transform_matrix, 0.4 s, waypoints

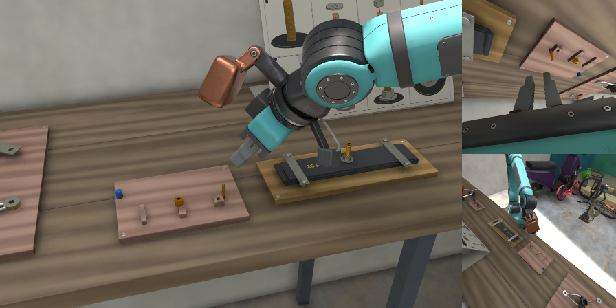R 616 374 90, 56 19 -81, -34 94 0, 17. Camera 151 756 504, 65 -50 -57, -61 -79 -1
matrix: -0.759 -0.336 0.558 0.616 -0.273 0.942 0.195 0.374 -0.591 -0.005 -0.807 0.090; gripper: 0.017

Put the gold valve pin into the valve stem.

matrix: -0.607 -0.574 0.549 0.623 -0.425 0.819 0.386 0.406 -0.671 0.001 -0.741 0.073
